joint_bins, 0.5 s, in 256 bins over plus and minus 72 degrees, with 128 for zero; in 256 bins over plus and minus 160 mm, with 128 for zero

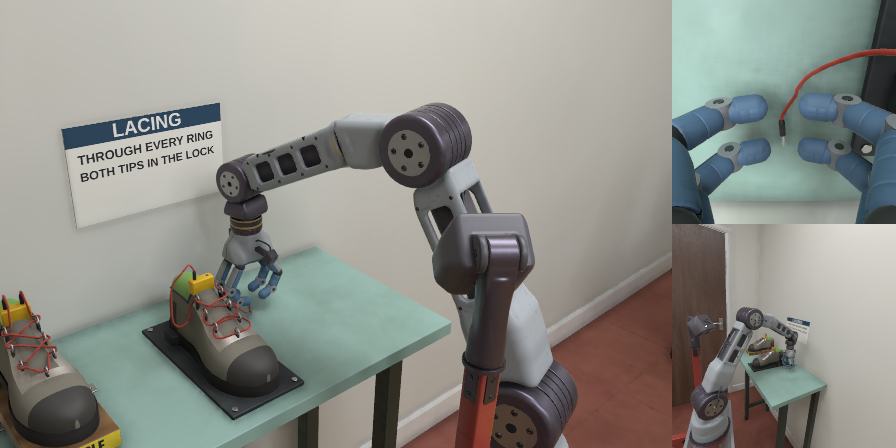R joints -22 23 93 0 64 -76, 835 210 23, 0 -1 -100, -14 99 -1, 20, tips 18 -18 131, 18 18 131, -18 18 131, -18 -18 131. Torso joints 174. Base. Camera -189 696 697, 76 -51 -41, -55 -84 2

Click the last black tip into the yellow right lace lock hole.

129 131 131 129 126 124 41 128 128 128 128 128 128 128 128 128 128 128 128 128 128 128 128
